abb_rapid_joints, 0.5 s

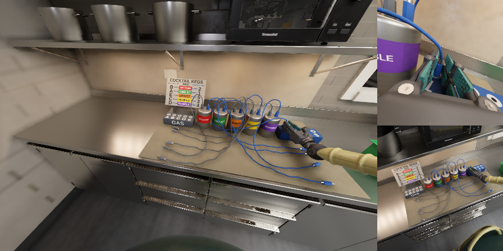R joints 113 69 38 93 -74 33 173, 897 -557 105, 97 22 3, 22 -97 -1, 18. Torso joints 663. Base. Camera 134 11 606, 80 10 -59, 13 -99 0
MoveAbsJ [112.6,69.5,37.7,92.9,-73.7,33.3,172.6], vmax, fine, tool0;
g_MoveTo 18.0;
Set_torso [662.6];
Set_base [0.0,0.0,0.0];

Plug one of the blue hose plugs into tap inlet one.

MoveAbsJ [112.4,69.2,37.3,92.6,-73.6,32.2,173.5], vmax, fine, tool0;
g_MoveTo 0.0;
Set_torso [661.4];
